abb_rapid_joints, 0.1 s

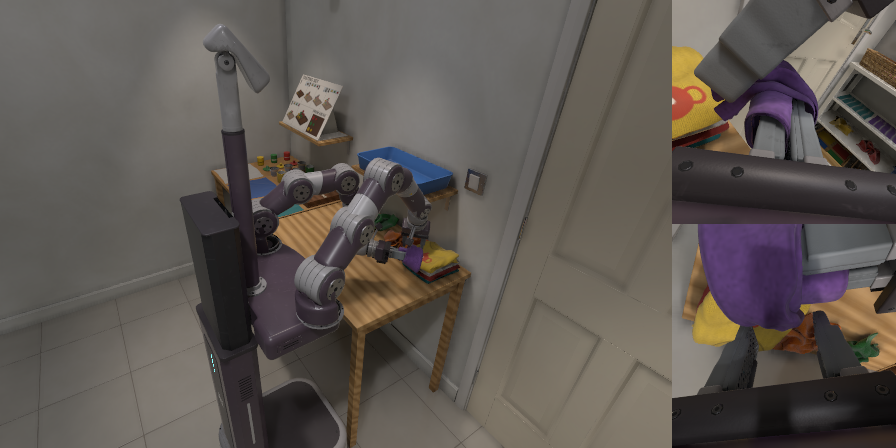R joints -14 49 -12 98 26 26 -51, 575 -19 189, 30 28 -91, -68 73 0, 54. L joints -13 54 22 105 -34 -86 -166, 532 -47 162, 68 -73 -7, -70 -68 23, 8. Torso joints 684. Base. Camera -328 -836 951, 48 72 -50, 84 -55 2
T_ROB_R: MoveAbsJ [-13.6,48.6,-12.3,98.3,26.5,26.4,-51.3], vmax, fine, tool0;
T_ROB_R: g_MoveTo 54.2;
T_ROB_L: MoveAbsJ [-12.9,53.5,21.5,104.6,-33.9,-85.9,-166.4], vmax, fine, tool0;
T_ROB_L: g_MoveTo 7.7;
Set_torso [683.7];
Set_base [0.0,0.0,0.0];

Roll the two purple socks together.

T_ROB_R: MoveAbsJ [-13.1,45.3,-12.7,100.1,25.5,27.7,-51.2], vmax, fine, tool0;
T_ROB_R: g_MoveTo 67.2;
T_ROB_L: MoveAbsJ [-13.0,53.5,21.6,104.6,-33.9,-85.9,-166.5], vmax, fine, tool0;
T_ROB_L: g_MoveTo 0.4;
Set_base [0.1,-0.2,0.0];
